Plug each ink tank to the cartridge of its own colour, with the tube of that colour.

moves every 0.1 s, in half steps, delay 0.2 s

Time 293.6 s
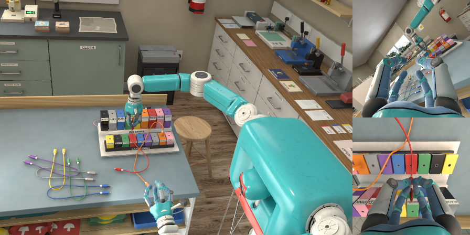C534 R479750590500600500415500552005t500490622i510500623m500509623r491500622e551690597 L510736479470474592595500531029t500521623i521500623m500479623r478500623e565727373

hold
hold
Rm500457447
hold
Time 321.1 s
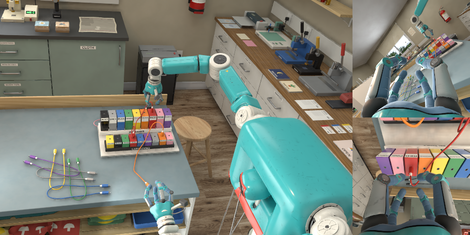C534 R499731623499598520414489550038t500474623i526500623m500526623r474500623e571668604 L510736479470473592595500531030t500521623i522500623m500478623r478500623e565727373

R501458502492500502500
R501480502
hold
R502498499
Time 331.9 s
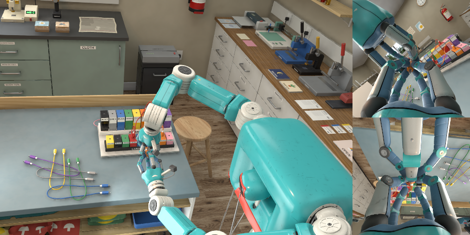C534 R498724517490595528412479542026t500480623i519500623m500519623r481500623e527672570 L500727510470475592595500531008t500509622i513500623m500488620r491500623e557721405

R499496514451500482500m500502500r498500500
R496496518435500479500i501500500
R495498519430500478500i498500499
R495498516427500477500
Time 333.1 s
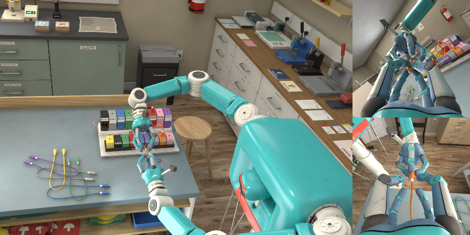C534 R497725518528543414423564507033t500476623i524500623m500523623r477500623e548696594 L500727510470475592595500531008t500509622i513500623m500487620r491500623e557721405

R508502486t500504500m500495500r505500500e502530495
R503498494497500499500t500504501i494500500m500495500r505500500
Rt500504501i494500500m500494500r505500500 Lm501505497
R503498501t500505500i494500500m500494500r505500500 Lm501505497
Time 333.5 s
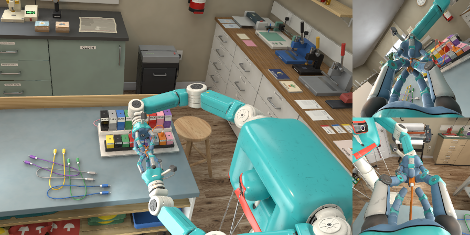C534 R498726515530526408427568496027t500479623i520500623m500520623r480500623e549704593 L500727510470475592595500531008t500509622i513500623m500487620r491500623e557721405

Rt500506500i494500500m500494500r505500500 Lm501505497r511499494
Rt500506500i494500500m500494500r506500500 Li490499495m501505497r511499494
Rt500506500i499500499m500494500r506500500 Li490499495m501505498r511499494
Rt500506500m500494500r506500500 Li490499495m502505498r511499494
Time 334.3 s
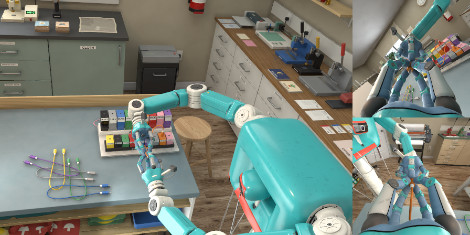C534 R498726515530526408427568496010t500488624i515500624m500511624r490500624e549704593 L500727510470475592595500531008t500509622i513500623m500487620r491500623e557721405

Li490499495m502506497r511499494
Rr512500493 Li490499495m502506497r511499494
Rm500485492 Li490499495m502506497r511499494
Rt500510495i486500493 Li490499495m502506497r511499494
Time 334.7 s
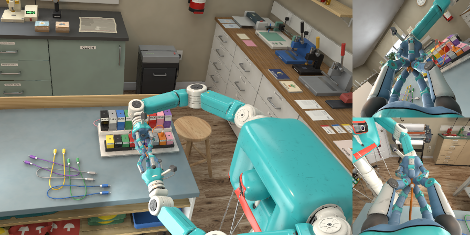C534 R498726515530526408427568496007t500489623i513500623m500510624r491500623e549704593 L500727510470475592595500531008t500509622i513500623m500487620r491500623e557721405

Rr512500493 Li490499495m502506497r511499494
Rm500484491 Li490499495m502506497r510499494
Rt500514492i481500489m500480487r517500489 Lt500495497i492499497m501505498r508499496
Rt500523484i469500477m500468474r529500476 L500498500t500498499i497500499m500502499r503500499
R500496504499498498500t500532473i459500460m500459456r539500459e498510497 L500498500501500502500t500501500i501500500m500499500r499500500
R496488518t500532471i458500457m500458453r539500457e501514497 Lt500502500i502500500m500498500r498500500
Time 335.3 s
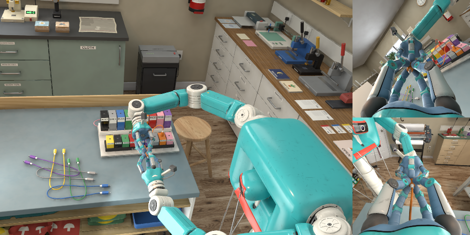C534 R498726515530526408427568496006t500490623i513500623m500510623r492500623e549704593 L500727510470475592595500531009t500509622i513500623m500487620r490500623e557721405

R489480538501500502500t500532471i458500456e505510502 Lt500503500i503500500m500497500r497500500
R485470566506500503500t500529475i458500458m500460458r534500464e506504503 Lt500504499i504500499m500495500r496500499
R481470589514500504500t500524482i461500466m501464467r529500474e505492504 L503498498t500509500i506500500m500491502r490500500
R486480605526500506500m501464467 L510504481t500509501r491500500
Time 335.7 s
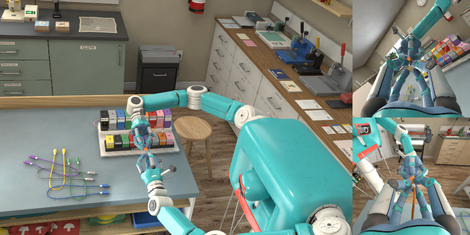C534 R495722526530529409426568497003t500492622i514500623m500508623r495500621e550706593 L499727510470474592595501531017t500514622i517500623m500483620r487500623e557721405

R493492610537502509500t501527478i459500460m501461461r533500468 L516512456m500496502
R496496610542502513500m501462462r532500469 L526520423i502500500m500500501
R496496610542502513500t501525481i461500465m501464467r529500474e509442516 L535524404m500501501
R495498613544502512500t501526479i460500462m502463464r531500471e511446512 L536526401
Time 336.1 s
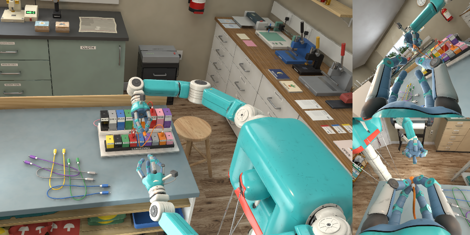C534 R493722548526551418423562514003t500492622i514500623m500508623r495500621e552697597 L502730500470474592595501531030t500521623i521500623m500478622r479500623e559724394

R496498610544502512500t501529476i457500456m501460458r534500466e509456508 L531522413
R496500610542502513500t501531472i455500450m501458452r536500460e510464506 L523516436
R497500612543502515500t501532469i455500446m501458448r537500457e508464507 L516510456
R495500613543502515500t501532469m501458448 L509502479
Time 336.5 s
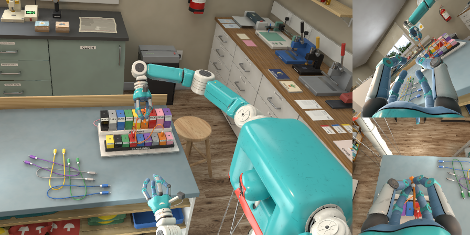C534 R492723576518579441417545535003t500492622i514500623m500508622r495500621e554687599 L509736481470474592595501531030t500522623i522500623m500479623r479500623e564728375

R494500611542504513500t501532470i455500447m501458449r537500458 Lm500499500
R495506609542504513500t501529474i457500454m502459455r535500464
R496514610542502513500t501527478i459500460m502462461r532500470 L500498500
R495526604539500512500t501530475i456500452m502459455r534500465
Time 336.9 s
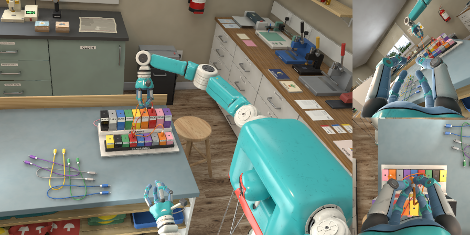C534 R490724598509593465415526546003t500492622i514500623m500508622r495500621e556681600 L510736479470474592595501531030t500522623i522500623m500478623r479500623e565728373

R494538598535500510500t501532470i455500445m502458448r537500458
R495544588530502508500t500531472i456500454m500459453r537500457
R494542575525500507500t500531471i456500453m500458452r537500456
R497532555519500505500t500531472m500459453r537500457
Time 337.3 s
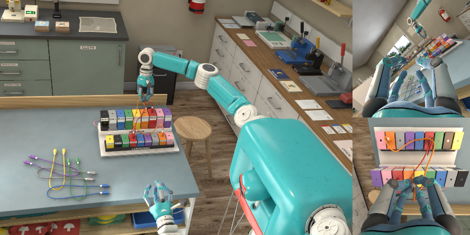C534 R489733622501600493414505551003t500492622i514500623m500508622r495500621e556682600 L510736479470474592595501531030t500522623i522500623m500478623r479500623e564728373

R496520534514500504500t500527478i460500463m500462463r533500467
R499508519t500525481i462500468m500465468r531500471
hold
Rm500464467
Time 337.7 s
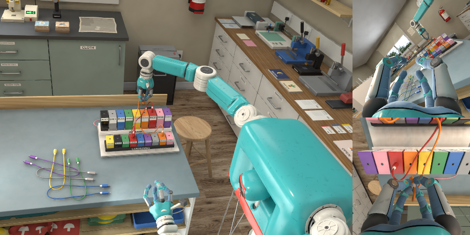C534 R488738629500600501414499551003t500492622i514500623m500508623r495500621e555685599 L510736479470474592595501531030t500522623i522500623m500478623r479500623e564728373

hold
R503498498
R510500490498500504500
R516502479493500508500
R522510474490500510500
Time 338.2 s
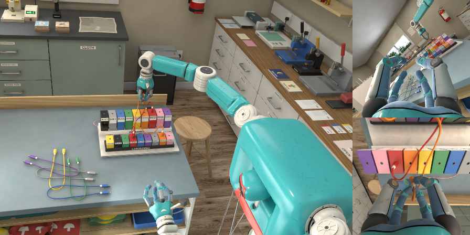C534 R489738628498600500414499551003t500492622i514500624m500508623r495500621e557684601 L509736479470474592595501531030t500522623i522500623m500478623r479500623e564728373

R524518473489500509500
R515524482
R503524494
R491516500498500501500
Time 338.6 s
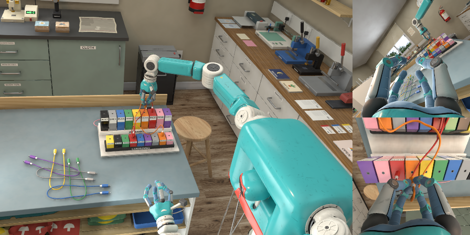C534 R492741623493600494414497551003t500492622i514500624m500508623r495500621e565681604 L510736479470474592595501531030t500522623i522500623m500478623r479500623e564728373

R484504504
R482498505
R486498503
R500498500
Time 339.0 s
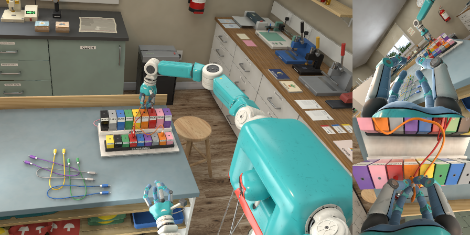C534 R490744623492599493414497552003t500492622i514500624m500508623r495500621e562685603 L510736479470474592595501531030t500522623i522500623m500478623r479500623e564728373

R516498496
R517496497
R509500500
R501504502
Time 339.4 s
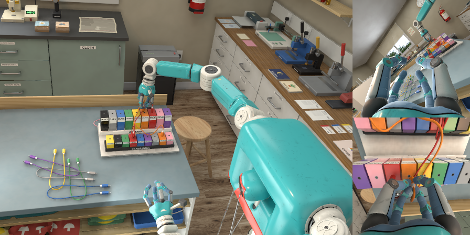C534 R490744623492599493414497551003t500492622i514500624m500508623r495500621e564684604 L510736479470474592595501531030t500522623i522500623m500478623r479500623e564728373

R499508503
R501510502
R503512501501500497500
Rt500528477i459500461m500462461r534500465
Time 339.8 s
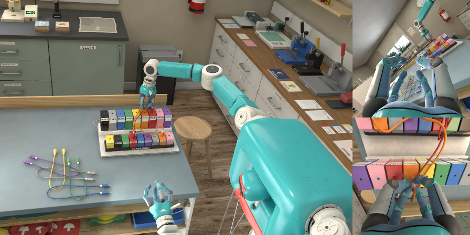C534 R491746623492599493414497552003t500492622i514500624m500508623r495500621e564684604 L510736479470474592595501531030t500522623i522500623m500478623r479500623e564728373

R501510502t500531473i457500455m500459455r536500459
Rt500533469i455500449m500458449r538500453
hold
hold
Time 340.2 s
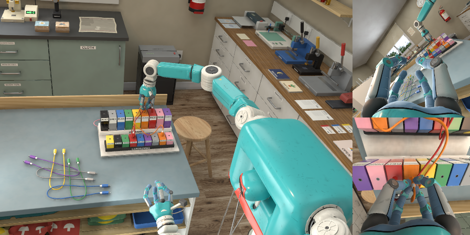C534 R491746623493600494414497552002t500492622i514500623m500508622r496500620e563685603 L510736479470474592595501531030t500522623i522500623m500478623r479500623e564728373

R501516502t500532469
R501526502501500497500
R501534502500500496500
R502538503
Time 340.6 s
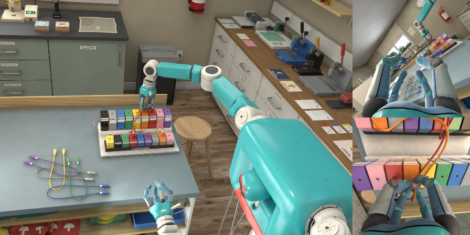C534 R491747623493600494414497552002t500493621i514500623m500508622r496500620e562686603 L510736478470474592595501531030t500522623i522500623m500478623r479500623e564728373

hold
R501530502500500496500
hold
hold
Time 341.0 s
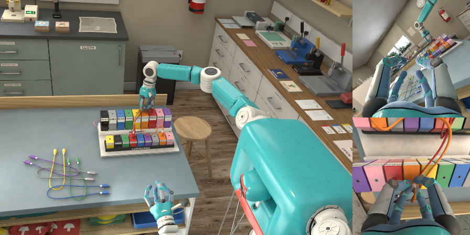C534 R491748623493600493415498552002t500493621i514500623m500508622r496500620e562687603 L510736478470474592595501531030t500522623i522500623m500478623r479500623e564728373

R501522502501500497500
R500514500
R500504500500500500500
R502496499
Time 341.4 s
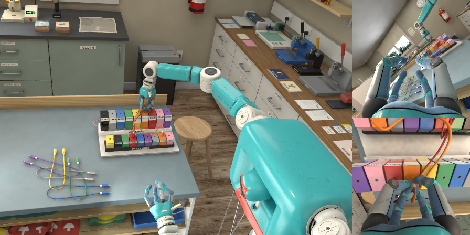C534 R491748623494600493415498552002t500493621i514500623m500508622r496500620e562687603 L510736479470474592595501531030t500522623i522500623m500478623r479500623e564728373

R502496499501500502500
Rt500530473i456500453m500459454r536500459
Rt500526479i459500463m500463464r532500468
Rt500524481i462500467m500465468r530500472
